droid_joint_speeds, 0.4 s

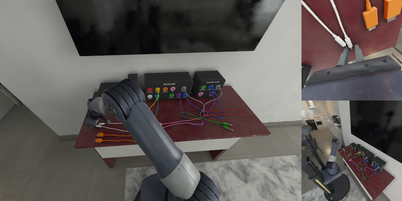R joints -43 56 67 18 39 -44, 483 460 15, 10 36 -93, -97 26 0, 22. Torso joints 403. Base. Head -6 46. Camera 21 147 676, 69 -7 -72, -10 -100 0

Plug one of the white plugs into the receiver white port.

[0.03, -0.07, 0.13, 0.04, -0.05, -0.07, 0.80, 0.000, 0.000, 0.000, 0.000, 0.00, 0.00]
